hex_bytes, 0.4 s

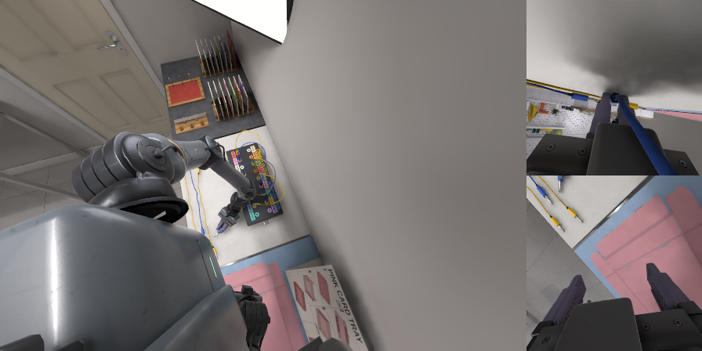R -85 766 -159, -27 96 5, 95 28 -17, 94. L -224 975 89, -51 61 -60, 76 0 -65, 15. Head 64 68. Camera 994, 0 93 37, 100 0 0

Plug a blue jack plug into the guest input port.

80080080080080080000066E80F6C87EF896858FFF800800
